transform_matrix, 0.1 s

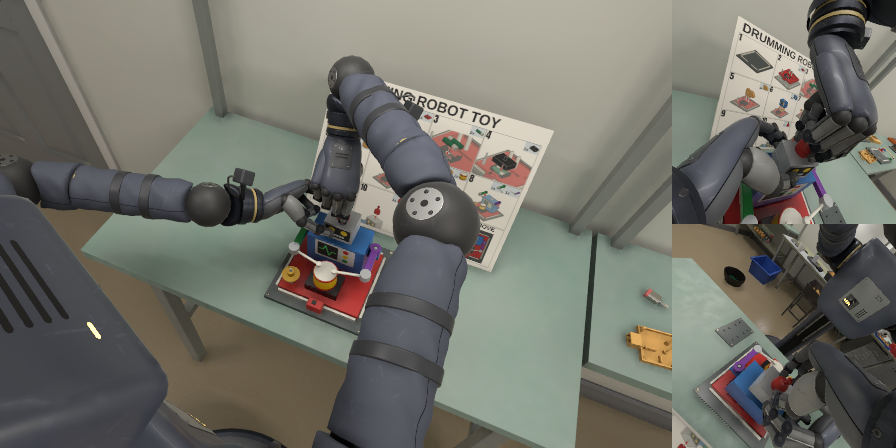R 533 -54 968, 0 0 -100, -97 -25 0, 10, tips 16 29 124, 15 63 125, 6 44 67, -10 40 59, -21 40 54. L 532 -34 932, 1 -91 -42, -100 -2 0, 38, tips 15 -21 124, 23 -75 126, 6 -75 125, -10 -43 56, -22 -41 51. Base. Camera 65 -207 1591, 56 20 -80, 40 -92 5
right matrix: 0.255 -0.967 -0.002 0.533 -0.967 -0.255 -0.003 -0.054 0.003 0.002 -1.000 0.968; gripper: 0.010; thumb: 0.016 0.029 0.124; index: 0.015 0.063 0.125; middle: 0.006 0.044 0.067; ring: -0.010 0.040 0.059; little: -0.021 0.040 0.054
left matrix: 0.007 -1.000 0.015 0.532 -0.422 -0.016 -0.906 -0.034 0.906 0.000 -0.422 0.932; gripper: 0.038; thumb: 0.015 -0.021 0.124; index: 0.023 -0.075 0.126; middle: 0.006 -0.075 0.125; ring: -0.010 -0.043 0.056; little: -0.022 -0.041 0.051
base: 0.000 0.000 0.000

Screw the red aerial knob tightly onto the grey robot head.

right matrix: -0.083 -0.997 0.005 0.534 -0.997 0.083 0.001 -0.054 -0.001 -0.005 -1.000 0.968; gripper: 0.000; thumb: 0.016 0.041 0.121; index: 0.017 0.050 0.121; middle: 0.006 0.044 0.064; ring: -0.010 0.041 0.057; little: -0.021 0.041 0.052
left matrix: 0.007 -1.000 0.015 0.532 -0.423 -0.016 -0.906 -0.035 0.906 0.000 -0.423 0.932; gripper: 0.023; thumb: 0.016 -0.047 0.118; index: 0.023 -0.061 0.123; middle: 0.006 -0.063 0.122; little: -0.022 -0.042 0.050
